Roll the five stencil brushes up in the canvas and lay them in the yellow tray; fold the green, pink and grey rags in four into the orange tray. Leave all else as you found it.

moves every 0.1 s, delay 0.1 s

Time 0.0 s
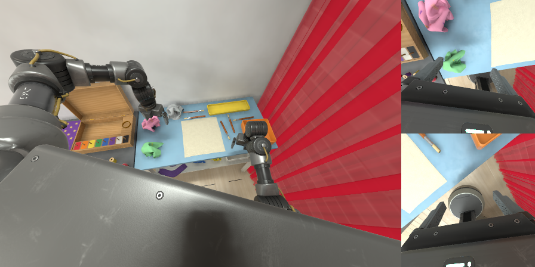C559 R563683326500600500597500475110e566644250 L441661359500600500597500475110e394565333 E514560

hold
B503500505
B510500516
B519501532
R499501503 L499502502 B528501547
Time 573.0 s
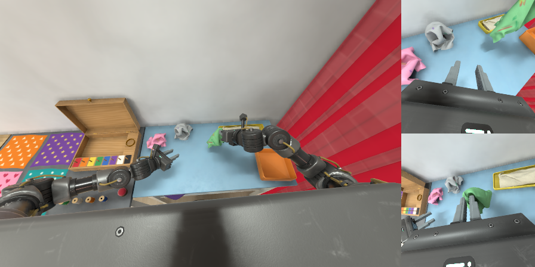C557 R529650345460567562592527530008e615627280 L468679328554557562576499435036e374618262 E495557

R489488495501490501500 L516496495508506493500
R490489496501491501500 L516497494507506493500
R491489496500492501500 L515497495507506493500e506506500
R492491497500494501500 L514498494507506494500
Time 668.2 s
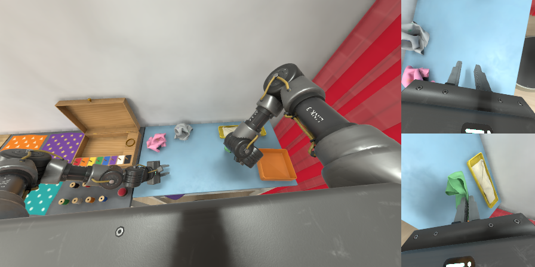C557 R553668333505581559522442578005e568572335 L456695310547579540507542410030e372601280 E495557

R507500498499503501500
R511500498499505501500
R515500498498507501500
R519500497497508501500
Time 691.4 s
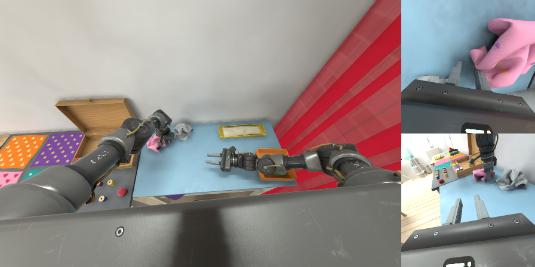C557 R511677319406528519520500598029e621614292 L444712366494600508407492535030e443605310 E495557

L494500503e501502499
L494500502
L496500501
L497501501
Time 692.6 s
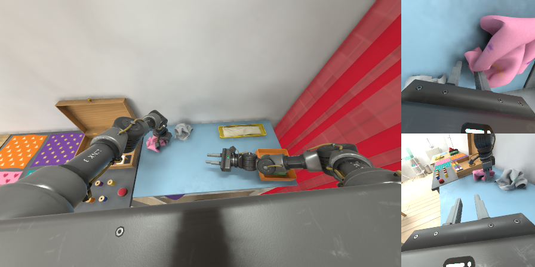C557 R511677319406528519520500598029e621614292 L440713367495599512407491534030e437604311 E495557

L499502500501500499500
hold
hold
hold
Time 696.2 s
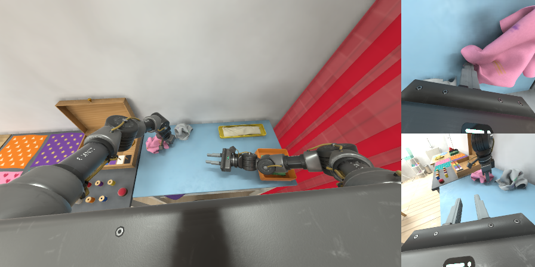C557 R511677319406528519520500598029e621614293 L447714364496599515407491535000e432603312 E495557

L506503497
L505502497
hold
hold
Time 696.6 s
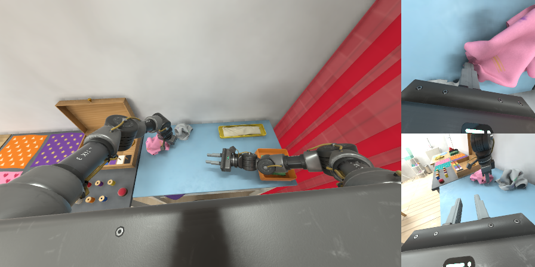C557 R511677319406528519520500598029e621614293 L449714362496599514407491535000e433603312 E495557

L501502499
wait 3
L501500499499500500500
L501498499498500500514
L503496499497500501500
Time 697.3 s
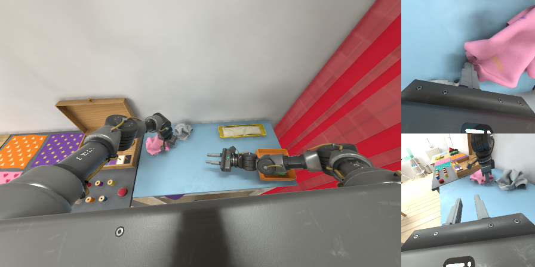C557 R511677319406528519520500598029e621614292 L449714362496599513407491535000e433602312 E495557

L506496498497499503526
L508497497497499504500
L507499497496500504509
L505501497495500503500
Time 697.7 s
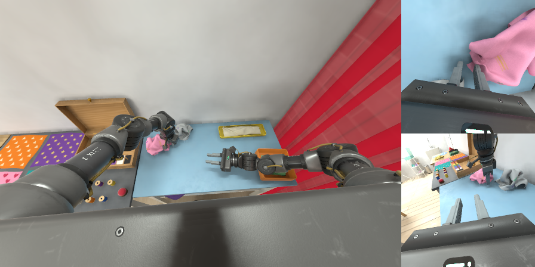C557 R511677319406528519520500598029e621614292 L451713361492599509407489535032e439602312 E495557

L505500498496499502500
L504498499
hold
L499500500
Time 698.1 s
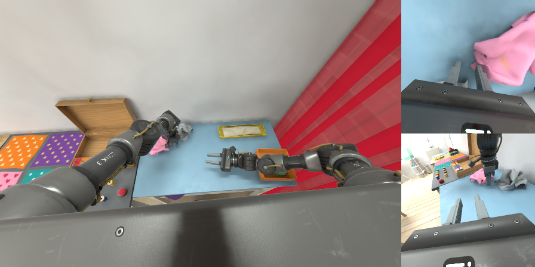C557 R511677319406528519520500598029e621614292 L453713360489599504407489534034e451606309 E495557

hold
hold
L498501501500500499503
L495501502500500497504
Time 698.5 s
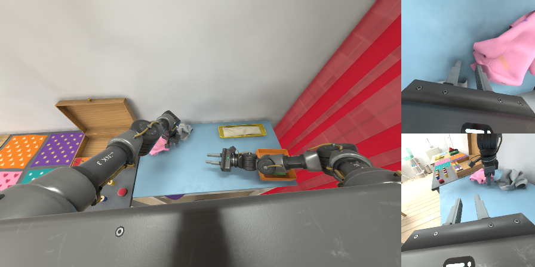C557 R511677319406528519520500598029e621614292 L453713361490599504407489534034e451606309 E495557

L493500503500500496500
L492500503500500496500
L494503501
L497503501499500498500
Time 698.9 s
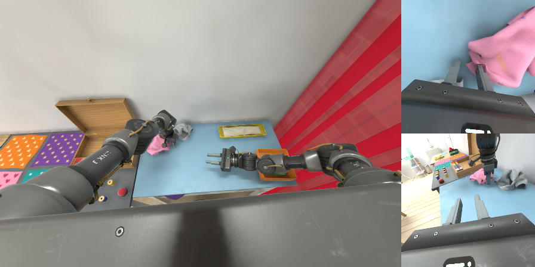C557 R511677319406528519520500598029e622614292 L450713362495600504406494534038e447605310 E495557

L501502500
hold
hold
hold
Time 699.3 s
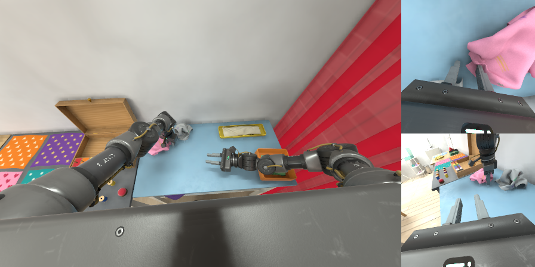C557 R511677319406528519520500598029e621614292 L450714362496600503406495535038e449607308 E495557

hold
L500501500
L500502500
L500502500
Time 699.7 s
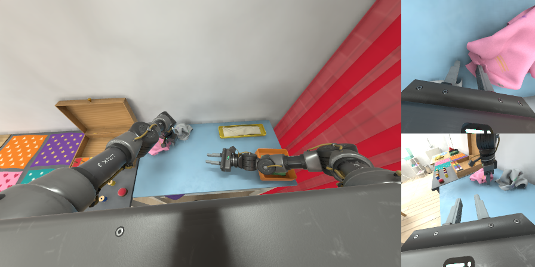C557 R511677319406528519520500598029e621614292 L450714362496600503406495534038e449608308 E495557

L499502500
L500503500
L499503500500500500494
L498503501
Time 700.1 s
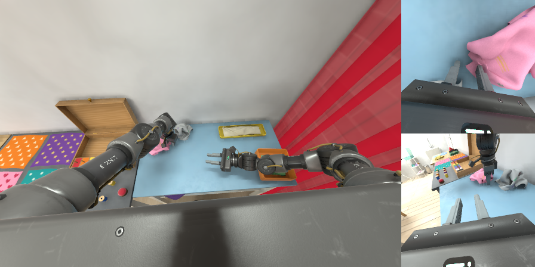C557 R511677319406528519520500598029e621614293 L450715362496600503406495535038e450608308 E495557

L497502501500500500488
L495502502
L497502501500500500494
L496502501
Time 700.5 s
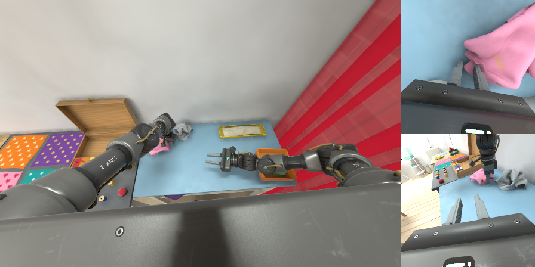C557 R511677319406528519520500598029e621614292 L448714363495600503406495534021e450609307 E495557

L497502500501501500491
L496502501
L497503500500500499494
L494502501500500500495
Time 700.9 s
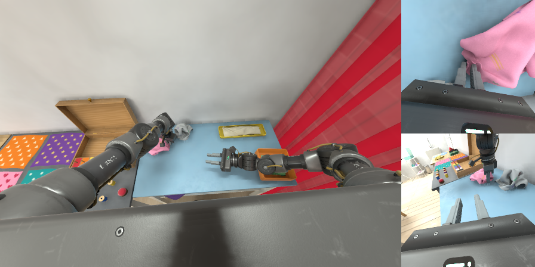C557 R511677319406528519520500598029e621614293 L447714363495600504407494535005e449608308 E495557

L493502501500500500500
L494502501
hold
hold
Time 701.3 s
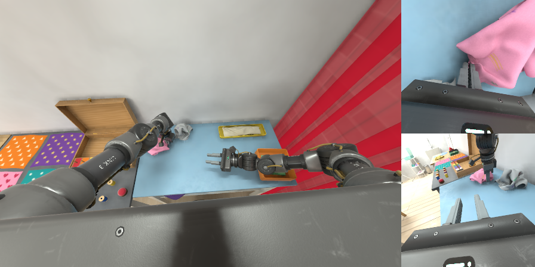C557 R511677319406528519520500598029e621614292 L445714364496600504406495535004e448609308 E495557

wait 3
Le496498502
L498500500
Le494494505
L500499500
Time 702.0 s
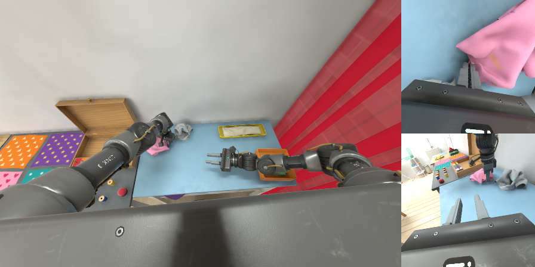C557 R511677319406528519520500598029e621614292 L445714364496600504406494535003e446607308 E495557

hold
hold
hold
hold
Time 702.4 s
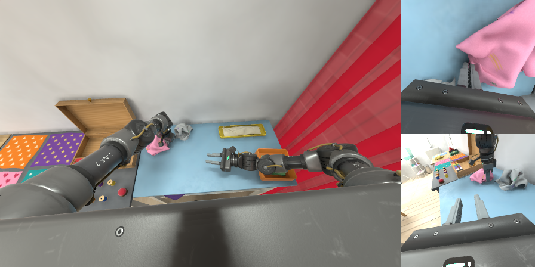C557 R511677319406528519520500598029e621614292 L445714364496600504406494535003e445606309 E495557

hold
L499500500500500500507
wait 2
L500500500500500500497
hold
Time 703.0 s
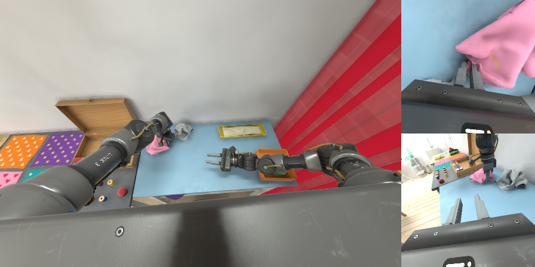C557 R511677319406528519520500598029e621614292 L445714364496600504406494535010e445606309 E495557

hold
L500500500500500500506
hold
hold
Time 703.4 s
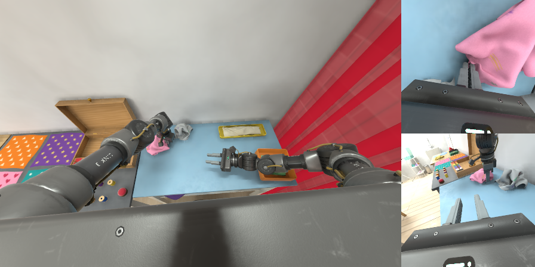C557 R511677319406528519520500598029e621614292 L445714364495600504406494535004e445606309 E495557

hold
L500500499500500500495
L500500499500500500495
L500499500500500500495
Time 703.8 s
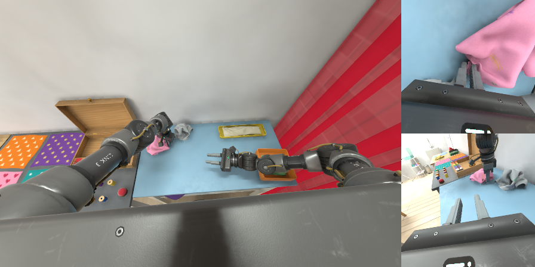C557 R511677319406528519520500598029e621614292 L445714364495600504406494535009e445606309 E495557

hold
hold
hold
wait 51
L500499499
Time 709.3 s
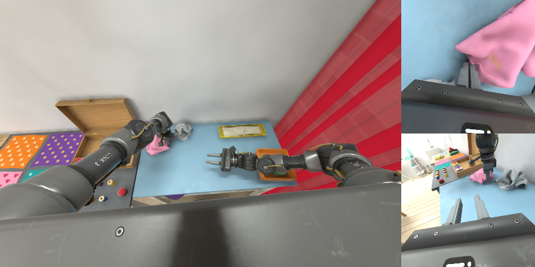C557 R511677319406528519520500598029e621614292 L445714364495600504406494535003e445606309 E495557

L500497498
L501493497500500499500e482488507
L503488495e472484509
L504482495501500498500e464480511
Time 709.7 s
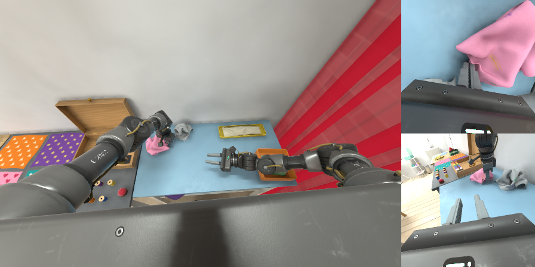C557 R511677319406528519520500598029e621614292 L445713363496600504406495535003e441603311 E495557

L505479494501500498500
L505477493501499498500
L506477491500499498500
L506476491499498498500
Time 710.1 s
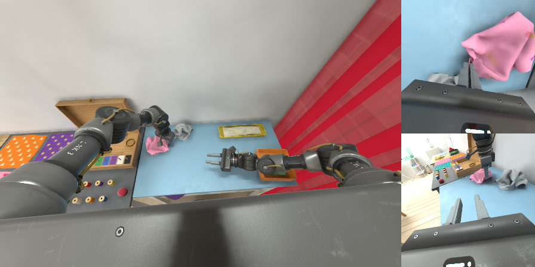C557 R511677319406528519520500598029e621614292 L448704360498600506406496534003e427594315 E495557

L506476491499498498500
L505476491499498498500
L505477491
L505478491499498499500
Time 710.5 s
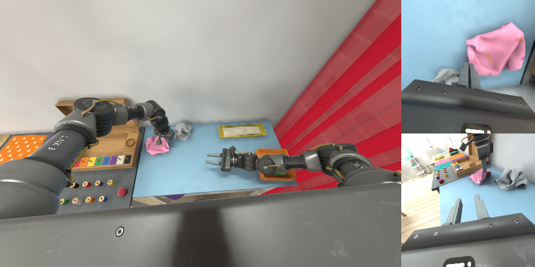C557 R511677319406528519520500598029e621614292 L450694357501600505405499532003e417587317 E495557

L506478491499498499500
L506477492499498498500
L506477492
L505477492499498499500
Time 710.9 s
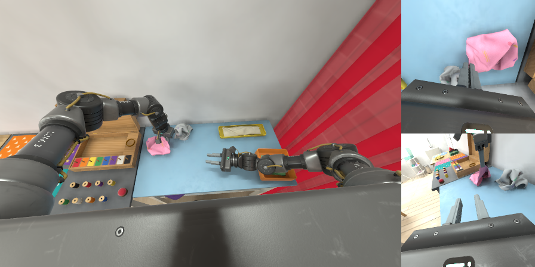C557 R511677319406528519520500598029e621614292 L452684353503600505404501529003e412581317 E495557

L506477491499498499500
L507477491499498498500
L506478490
L506478491499498499500
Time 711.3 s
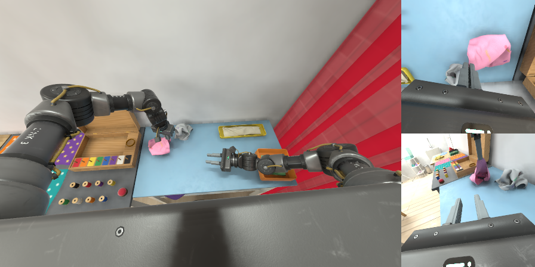C557 R511677319406528519520500598029e621614292 L455675349504600504404503527003e408575318 E495557

L506477490499498499500
L507477490499498499500
L507477490e499481503
L507478490498499499500e500480503
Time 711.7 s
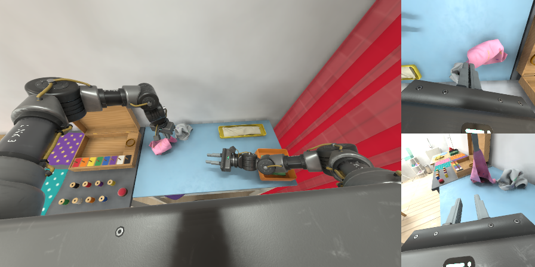C557 R511677319406528519520500598029e621614292 L458665346506600504403505524003e405570318 E495557

L507477490498498499500
L507478490
L507478490499498499500
L507477490
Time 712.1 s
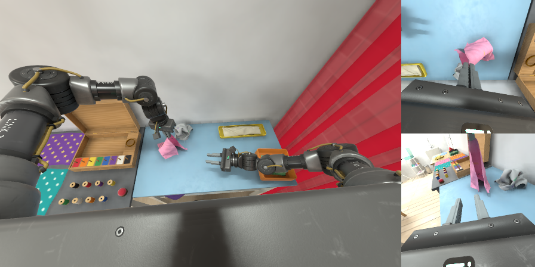C557 R511677319406528519520500598029e621614292 L461655341507600502403506522003e404562319 E495557

L507477490499498499500
L506479491
Re500500500 L506480491499498499500e502481501
L506481491
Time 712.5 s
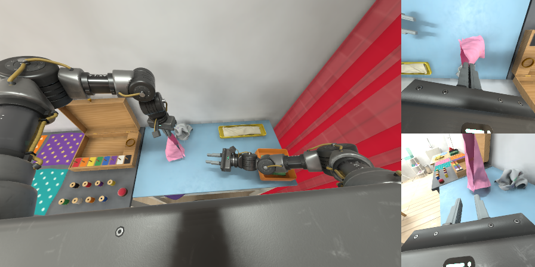C557 R511677319406528519520500598029e621614292 L464646337508600502402508520003e404557319 E495557

L506482492499498500500
L505484493499498500500e502485500
Re499500501 L504486495499498499500e502481500
L504487494499498499500e501481499
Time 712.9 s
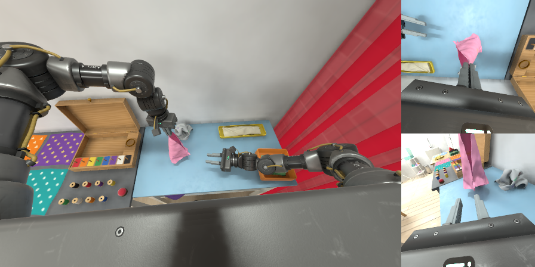C557 R511676319406528519520500598029e622613292 L466638334509600501402508517003e405549319 E495557

R500499500501500501500 L504487495500497499500e501486499
R500501499 L503488494
R500499500500500500500 L504487495499498500500
L504488495499498500500
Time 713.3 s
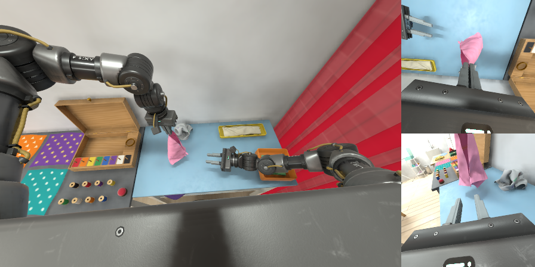C557 R511676319406527519520500598029e621614292 L468632332510600501401510513003e405543318 E495557

L503490495500498500500
L503490495500498499500
L502492496
L501494498500499500500
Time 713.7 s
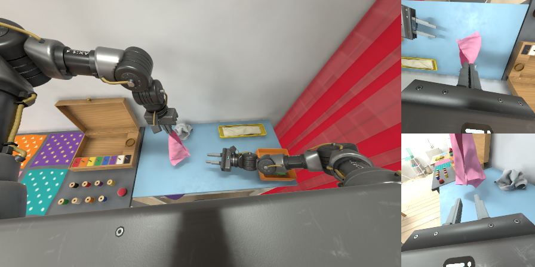C557 R511676319406527519520500598029e621613292 L469628330510599501401510510003e405540318 E495557

L501497499
hold
hold
hold
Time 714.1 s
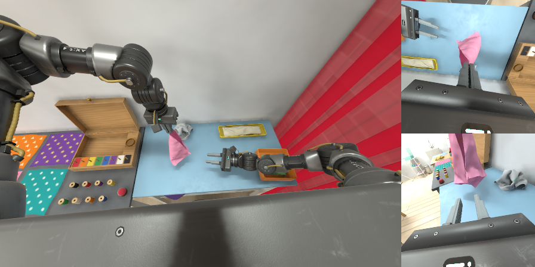C557 R511676319406527519520500598029e621613292 L470626329510599501401510509003e406539318 E495557

hold
hold
hold
hold
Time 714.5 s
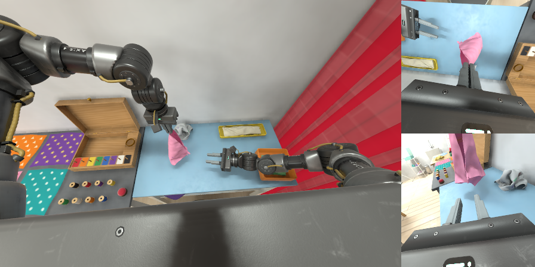C557 R511676319406527519520500598029e622613292 L470626329510599501401510510003e406539318 E495557

hold
hold
hold
hold
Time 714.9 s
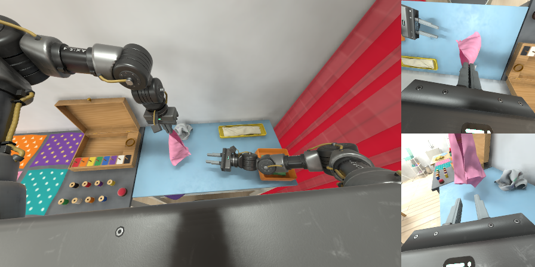C557 R511676319406527519520500598029e621613292 L470626329510599501401510510003e406539318 E495557

hold
hold
hold
hold
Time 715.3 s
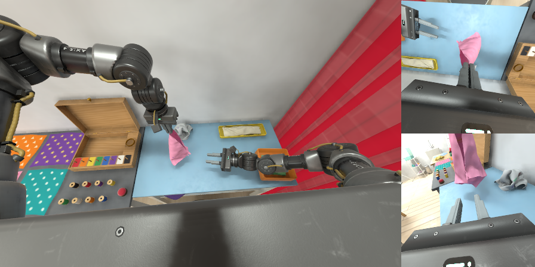C557 R511676319406527519520500598029e621613292 L470626329510599501401510510003e406539318 E495557

hold
hold
hold
hold
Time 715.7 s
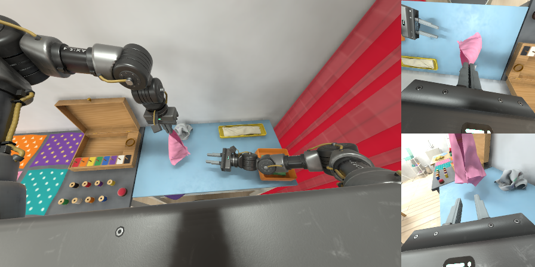C557 R511676319406527519520500598029e621613292 L470626329510599501401510510003e406539318 E495557

hold
hold
hold
hold
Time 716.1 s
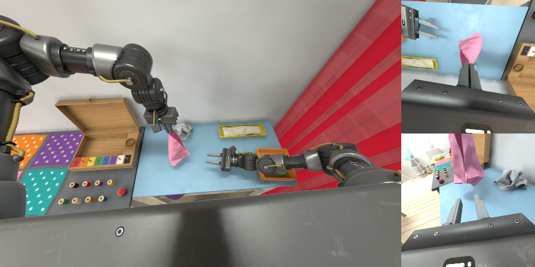C557 R511676319406527519520500598029e621613292 L470626329510599501401510510003e406539318 E495557

hold
hold
hold
hold
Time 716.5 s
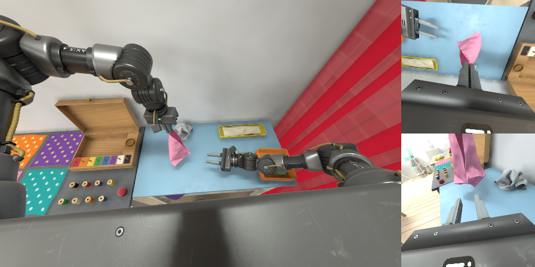C557 R511676319406527519520500598029e621613292 L470626329510599501401510510003e406539318 E495557

hold
hold
hold
hold
hold
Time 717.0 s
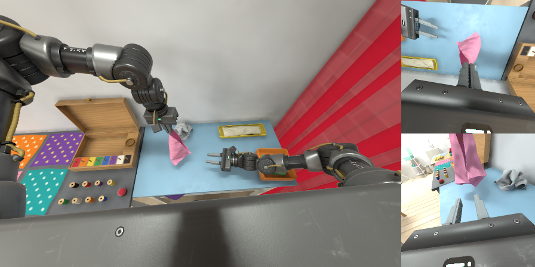C557 R511676319406527519520500598029e621613292 L470626329510599501401510510003e406539318 E495557

hold
hold
hold
hold
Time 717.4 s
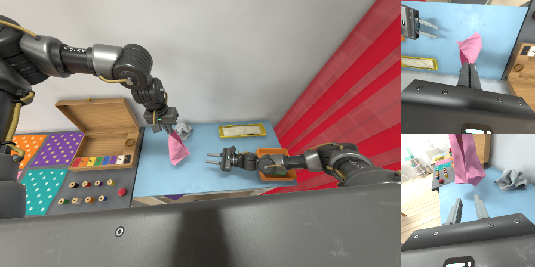C557 R511676319406527519520500598029e621613292 L470626329510599501401510510003e406539318 E495557

hold
hold
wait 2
R499500500
R499501501500499501500
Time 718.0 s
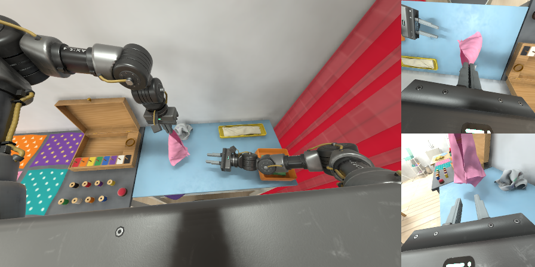C557 R511676319406527519520500598029e621613292 L470626329510599501401510510003e406539318 E495557

R497501502500497502500
R495502503500496502500
R492503504500495503500
R490504505501493504500
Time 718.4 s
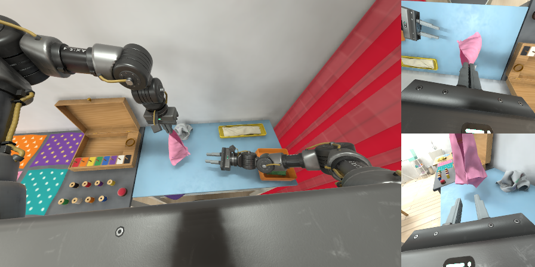C557 R510677320405525516517501599029e620614294 L470626329510599501401510510003e406539318 E495557

R489504506501491505500
R489504507500491506500
R489505507500491506500
R489505506500492505500
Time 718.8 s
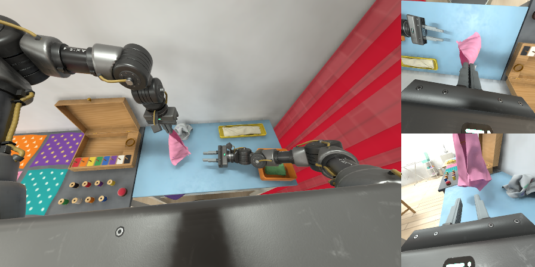C557 R505678323402518505505501600029e612617297 L470626329510599501401510510003e406539318 E495557

R487504505500492505500
R486504504500492505500
R485504502500492505500
R484503501500493505500
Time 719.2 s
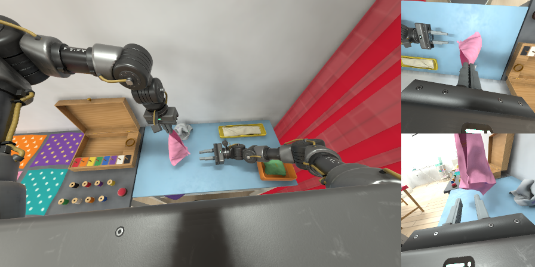C557 R500680325401510493493501600029e602620301 L470626329510599501401510510003e406539318 E495557

R486503500500495504500
R489502500500496503500
R493501500500498502500
R496500500500499501500
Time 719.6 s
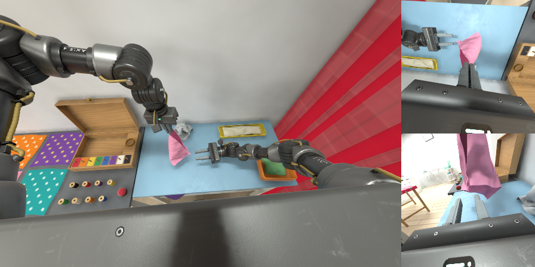C557 R495682325401504484484500599029e592624302 L470626329510599501401510510003e406539318 E495557

hold
hold
hold
R499500500
R498500500
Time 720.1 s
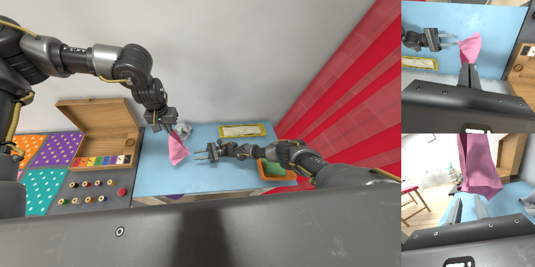C557 R493682325401503483483500599029e591624302 L470626329510599501401510510003e406539318 E495557

R495499500
R491499500
R487498499
R486498499
